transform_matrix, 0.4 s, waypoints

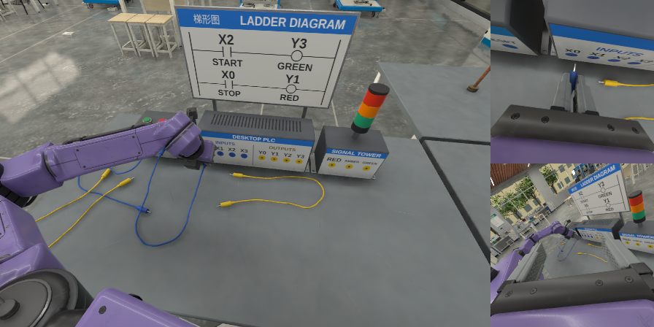R 341 -272 1169, 42 91 -7, 84 -42 -34, 94. L 498 284 872, 46 6 -88, 15 -99 1, 11. Base. Head 20 48. Camera 124 26 1352, 63 22 -75, 33 -94 0
right matrix: 0.335 0.844 0.419 0.341 -0.082 -0.417 0.905 -0.272 0.939 -0.338 -0.070 1.169; gripper: 0.094
left matrix: 0.873 0.149 0.465 0.498 0.134 -0.989 0.065 0.284 0.469 0.006 -0.883 0.872; gripper: 0.011
base: 0.000 0.000 0.000
head: 0.341 0.845

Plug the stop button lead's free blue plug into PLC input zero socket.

right matrix: 0.335 0.844 0.419 0.342 -0.083 -0.417 0.905 -0.272 0.939 -0.338 -0.070 1.169
left matrix: 0.864 0.202 0.461 0.502 0.180 -0.979 0.090 0.291 0.469 0.005 -0.883 0.866; gripper: 0.000
base: 0.000 0.000 -0.001
